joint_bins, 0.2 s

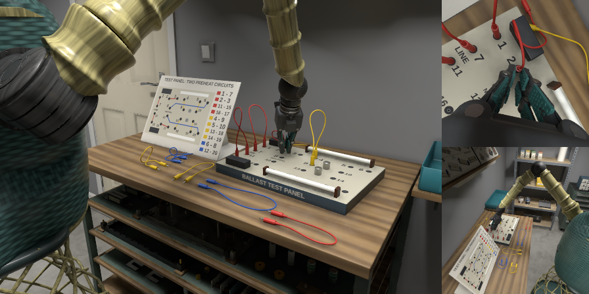R joints 133 11 6 102 13 -18 117, 811 -196 66, 26 25 -93, 72 -69 1, 11. Torso joints 637. Base. Camera -119 -817 441, 67 67 -33, 70 -71 -2

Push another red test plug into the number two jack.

130 127 127 128 128 126 129 60 128 128 128 128
